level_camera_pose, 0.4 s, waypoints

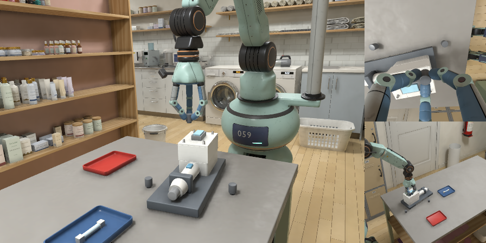R 15 187 775, -1 100 0, 89 0 45, 15, tips 0 -16 146, 14 7 146, -13 8 146. Base. Camera 1145, -1 26 97, 100 3 0
R504547444499600500589500545015t500500500i500500500m500500500 B500500500

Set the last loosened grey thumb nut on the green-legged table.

R493563450499600500596501474000t500511496i486491492m512492494
